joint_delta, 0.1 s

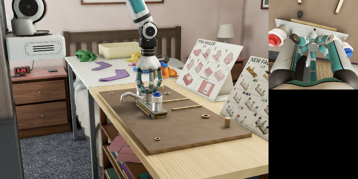R joints 9 40 116 0 24 125, 513 -66 110, 0 0 -100, -70 -72 0, 31, tips 0 -23 147, 22 -7 147, 14 19 146, -14 19 147, -22 -7 147. Torso joints 836. Base. Camera 4 -1258 457, 34 91 -26, 93 -35 -2

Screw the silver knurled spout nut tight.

R499500499497502233512t500494499i505498499m504505499r497506499l494498499
